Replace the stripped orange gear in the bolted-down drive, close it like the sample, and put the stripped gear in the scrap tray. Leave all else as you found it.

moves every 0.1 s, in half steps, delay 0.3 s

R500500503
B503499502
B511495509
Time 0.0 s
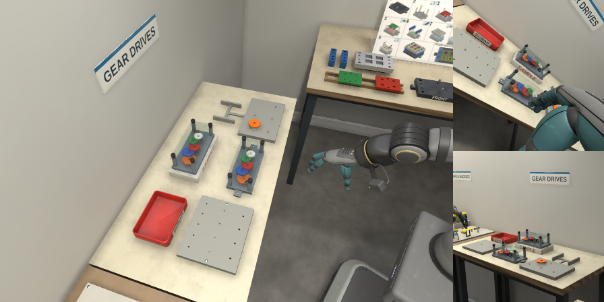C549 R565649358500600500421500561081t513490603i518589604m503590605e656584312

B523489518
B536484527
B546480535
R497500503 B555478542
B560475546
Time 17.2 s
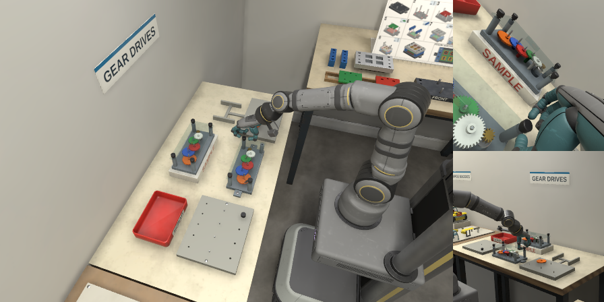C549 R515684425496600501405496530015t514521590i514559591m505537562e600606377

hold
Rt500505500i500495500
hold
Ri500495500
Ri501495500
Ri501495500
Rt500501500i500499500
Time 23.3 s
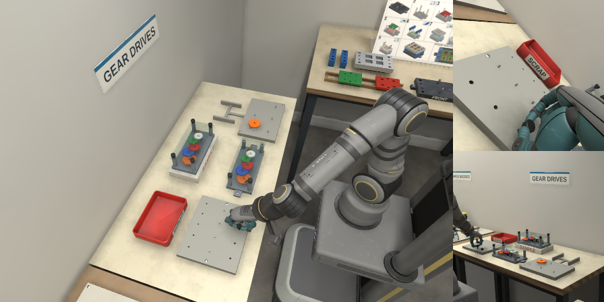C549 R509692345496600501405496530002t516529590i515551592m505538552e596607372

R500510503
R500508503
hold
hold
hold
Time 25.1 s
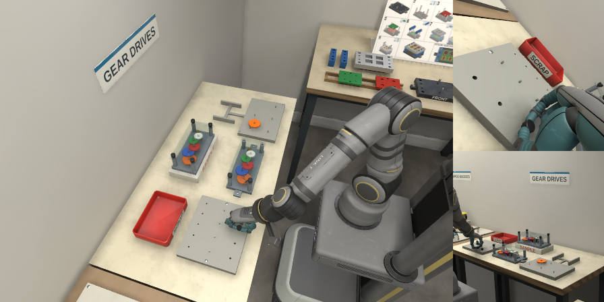C549 R509694345496600501405496530003t515529590i515551592m505538552e593607374

R499476501t499494499i499506499m500500502
R500470503t499494500m500499505
R505464515m500498506
R509462531m500499506
R513458556t499499500m500500505
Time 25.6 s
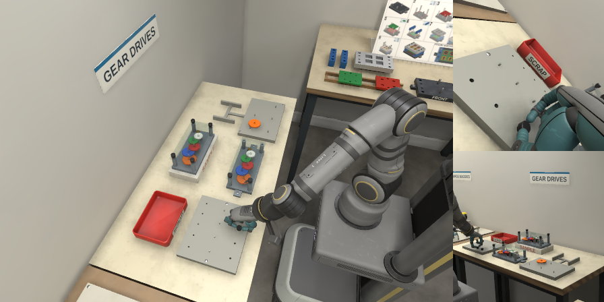C549 R509692345496600501405496530008t516526590i514555592m505538553e596607372

R517454577
R525452604m500500502
R532456620
R532464622m500500501
R531474615
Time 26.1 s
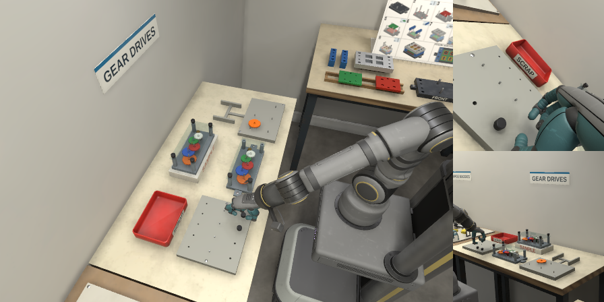C549 R511685352496600501405496530014t514521590i514559591m505536561e609606359

R525490596
R519506576
R512518548
R506526525
R502526510
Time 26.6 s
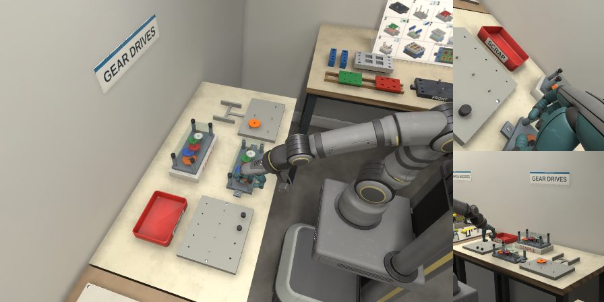C549 R517678374496600501405496530014t514521590i514559591m505536562e618607361

R499526504
R499520501
R499516501
hold
hold
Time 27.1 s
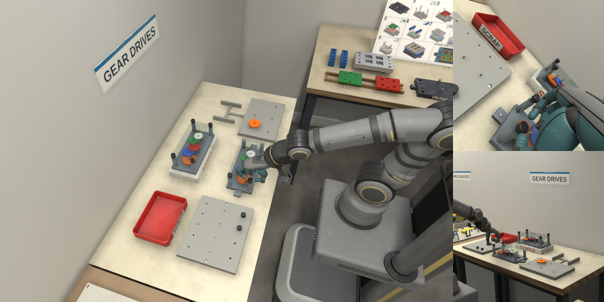C549 R518682380496600501405496530014t514521590i514559591m505536562e617607362

hold
hold
Rt500505500i500495500
hold
Ri501495500
Ri501495500
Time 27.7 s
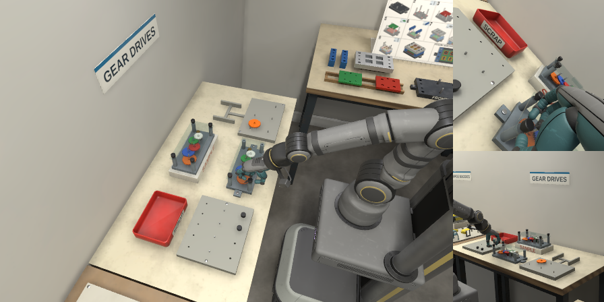C549 R518684380496600501405496530014t514521590i514559591m505536562e616607362

Ri500495500
Rt500501500i500497500
R500502500t501502500i500501499
Rt500503500i500501499
hold
Rt500499500i500499500
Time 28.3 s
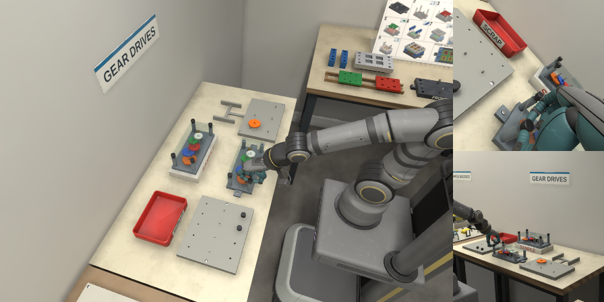C549 R518684380496600501405496530006t514526590i515552592m505536562e616607362

Rt501505497i501492497m500500499
Rt502512493i503486493m500500497
Rt503517490i504483490
Rt502516491m500500497
R499496501t501515493i501485492m500500497
R500494503t501511495i502488494
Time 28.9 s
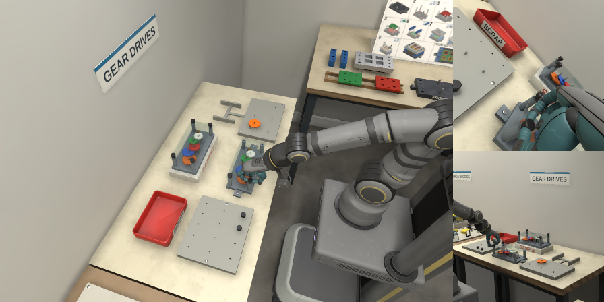C549 R518685380496600501405496530002t515529589i517551591m505536560e616607362

R500488503t502513493i503486492m500500497
R500480503t502515491i503485490
R500468503t502516490i504484489m500500497
R500454503t502518489i504482488
R497460492t502513493i503486493m500500498
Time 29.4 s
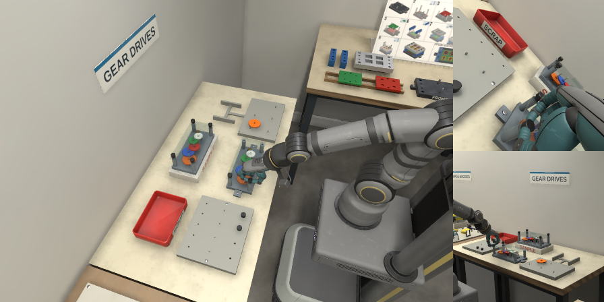C549 R518684379496600501405496530002t515530590i515551591m505536556e616607362

R492468476t501509496i502490496m500501498
R485480449t501507497i502491496
R478492424
R469504399
R465516378t501509496i501490495
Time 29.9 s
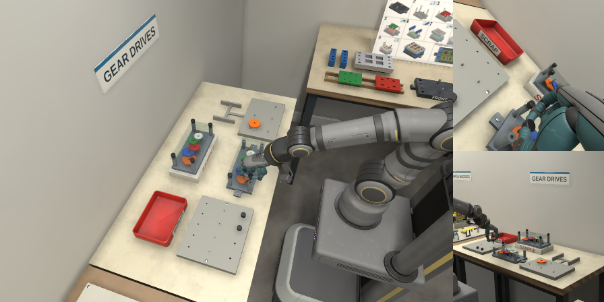C549 R518677378496600501405496530002t515530590i515551592m505537553e619607361

R462526366t501511495i501488493
R460534362500498500500t502513494i502487492
R465540372499498499500t502514492i503485491
R468540386t503516491i504484490e371502601
R473538410497500503500t503518490i504483489e369514605
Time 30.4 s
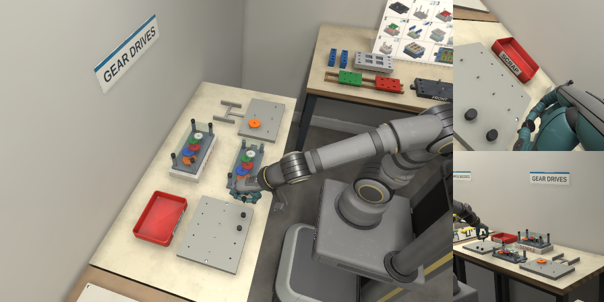C549 R512679356497600502405496530002t515529590i515550592m505537553e614607359

R477538434497500506500e387524578
R485536458
R492524479i504483489
Rt502513493i503486492
Rt501509496i502490495m500501499
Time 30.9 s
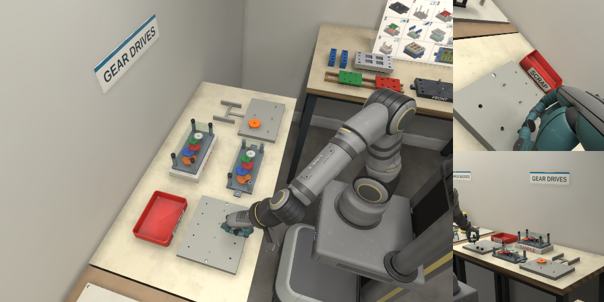C549 R506687337497600502405497530001t515530590i515550591m505537553e591608374

Rt501507497i501492496
hold
R499500501
R499504499
R500508497
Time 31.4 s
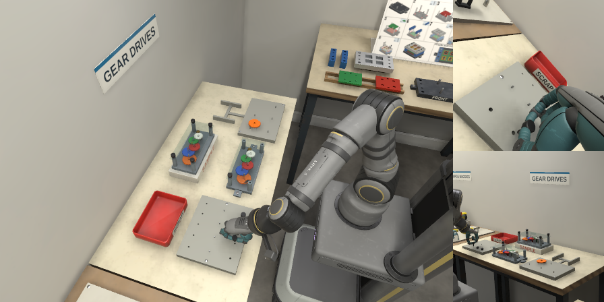C549 R505690335496600501405496530003t515529590i515550592m505538552e586609376

R501508496
R501508499
hold
R500504503
R500504503
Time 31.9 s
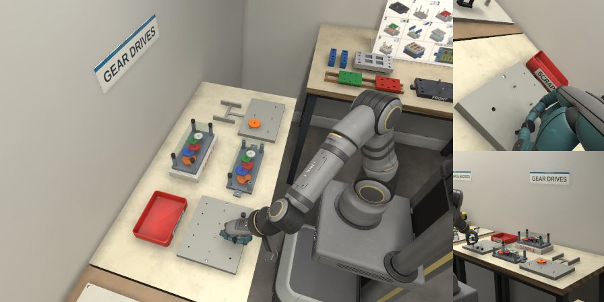C549 R505691334496600501405496530003t515529590i515550592m505538552e585610376

hold
R500504500
R500506500
R499508501
R500510503
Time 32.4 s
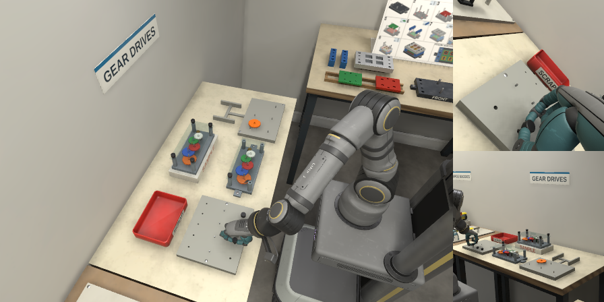C549 R506692334496600501405496530003t515529590i515550592m505538552e584610376

R500512503
R501512501
hold
hold
R499500501
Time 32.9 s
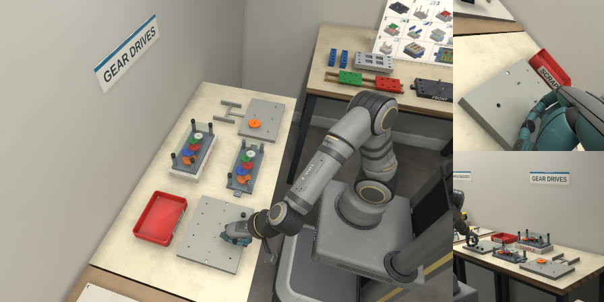C549 R506694334496600501405496530003t515529590i515550592m505538552e583610376

hold
hold
hold
Rt501504499i501495498
R500498503t500501500i500499500
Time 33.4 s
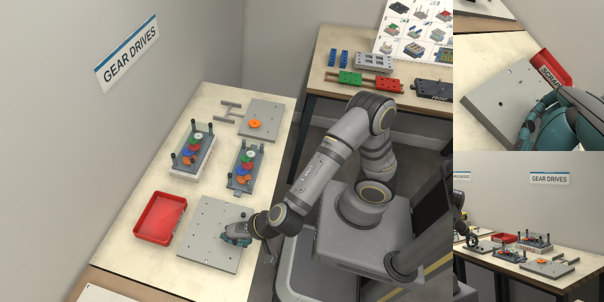C549 R506695334496600501405496530003t515529590i515550592m505538552e583611376

R500496503t500499500i500501500
R500494500t500499500i500502500
R500490500t500498499i500502499
R500482500t500497499i500503499m500500501
R500474503t499492501i499507499m500499504
R499468504t499494500i499505500m500499505
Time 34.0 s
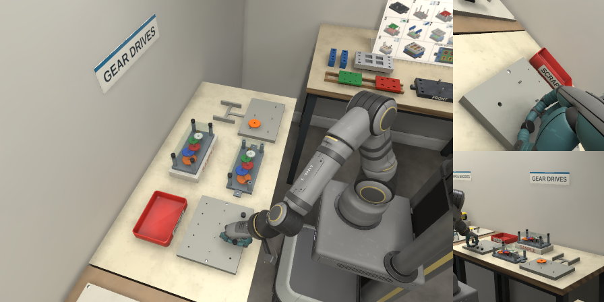C549 R506694334496600501405496530006t515527591i515552592m505538552e583611376

R499466516m500498507
R498466528t500499500m500499506
R498466551m500500505
R496464571m500500503
R495466592500500497500m500500502
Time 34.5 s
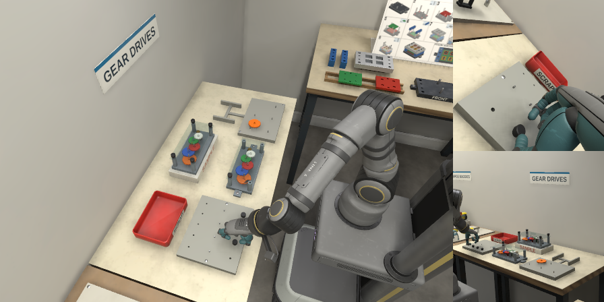C549 R505690334496600501405496530015t514520590i514558591m505537557e586609375

R493468609
R491468619500500500500
R491470622
R490470623
R493476623
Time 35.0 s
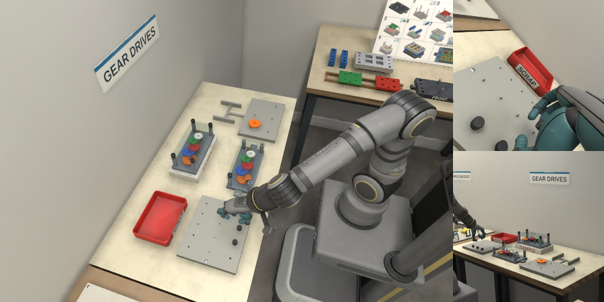C549 R505683348497600501405497530015t514520591i514558591m505536562e600606368

R493484618
R494492605
R496504585
R497514564
R498524540
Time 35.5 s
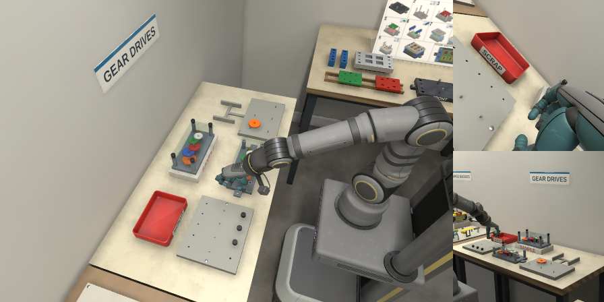C549 R503678372496600501405496530015t514520591i514558591m505536562e605606364

R498528520
R499528507
R499526501
R500520500
R500514500
